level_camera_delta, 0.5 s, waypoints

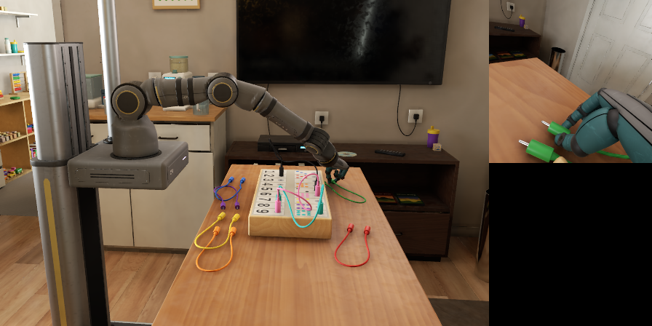R 293 449 1435, -11 88 45, 97 0 23, 1, tips 13 28 104, 14 48 105, 6 37 54. Base. Camera 465, 0 26 97, 100 0 0

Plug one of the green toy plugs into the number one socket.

R500487500500500500499t504509498i500493498m500500499
